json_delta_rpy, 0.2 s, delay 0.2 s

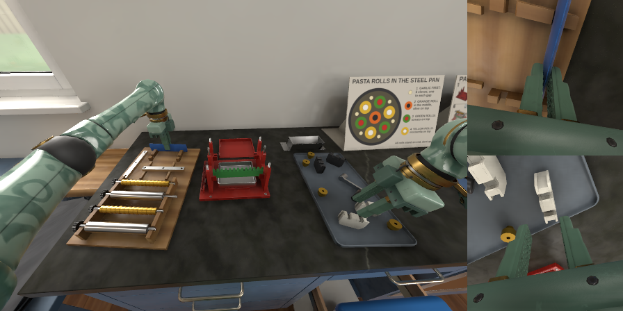R 443 -246 1005, 5 31 -95, -99 12 -1, 33. L 626 388 962, 0 0 -100, 99 16 0, 7. Base. Head 12 39. Camera 168 17 1339, 76 16 -63, 20 -98 0

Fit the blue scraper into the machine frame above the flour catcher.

{"right": {"position": {"x": -0.2, "y": -0.1, "z": 0.5}}, "left": {"position": {"x": -0.9, "y": -6.9, "z": 22.4}, "grip": 0.00}}
